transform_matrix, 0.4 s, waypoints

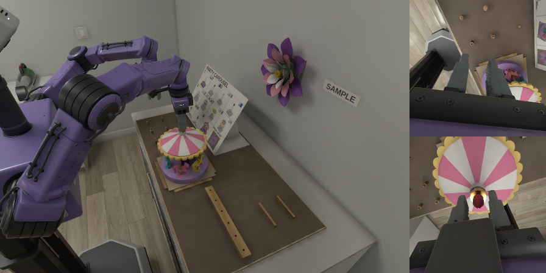R 519 -13 250, 0 0 -100, -22 -98 0, 36. L 492 229 253, 0 0 -100, 84 -55 0, 30. Camera 280 -686 755, 35 70 -63, 89 -45 -1
right matrix: 0.976 -0.217 -0.001 0.519 -0.217 -0.976 0.002 -0.013 -0.002 -0.002 -1.000 0.250; gripper: 0.036
left matrix: 0.546 0.838 -0.002 0.492 0.838 -0.546 0.002 0.229 0.000 -0.003 -1.000 0.253; gripper: 0.030

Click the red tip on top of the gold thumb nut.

right matrix: 0.976 -0.217 -0.002 0.517 -0.217 -0.976 0.001 -0.016 -0.002 -0.001 -1.000 0.295
